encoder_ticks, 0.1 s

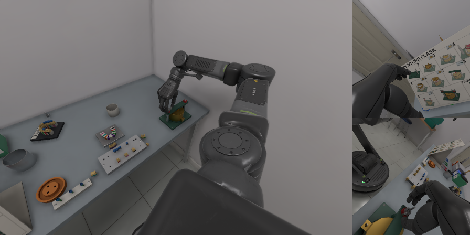R joints 76 93 -77 87 129 -86 -96, 331 -499 879, 0 1 -100, 8 100 1, 34, tips 17 22 124, 24 70 126, 6 72 125, -10 40 65, -22 40 58. L joints 53 110 -29 137 74 -49 49, 397 362 1065, 34 0 -94, -94 0 -34, 96, tips 15 12 123, 21 -106 124, 4 -106 125, -13 -107 122, -28 -104 102. Torso joints 229. Base. Head -60 43. Camera 82 -72 1318, 30 -63 -72, -86 -50 9
2908,3109,1175,3034,3516,1072,960,34,17,22,124,24,70,126,6,72,125,-10,40,65,-22,40,58,2653,3303,1715,3606,2891,1492,2610,96,15,12,123,21,-106,124,4,-106,125,-13,-107,122,-28,-104,102,229,0,0,2048,1368,2536

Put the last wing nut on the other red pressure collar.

2924,3126,1203,3051,3514,1058,1023,31,15,23,124,24,70,126,6,71,125,-10,40,66,-22,40,60,2653,3303,1715,3606,2891,1492,2610,96,15,12,123,21,-106,124,4,-106,125,-13,-107,122,-28,-104,102,229,0,0,2048,1368,2536
